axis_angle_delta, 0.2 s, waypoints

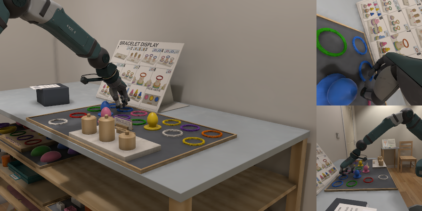R 509 515 821, 25 -10 -96, 36 93 -1, 6, tips 17 32 106, 18 62 108, 6 43 74. Base. Camera 551 -781 1135, 7 97 -23, 100 -7 0

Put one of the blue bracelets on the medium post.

position: 0.0 0.0 -0.1; rotation: 0.21 -0.63 -0.75 0.2; gripper: 0.6; thumb: 0.0 0.0 0.0; index: 0.0 0.0 0.0; middle: 0.0 0.0 0.0
base: 0.0 0.0 0.0
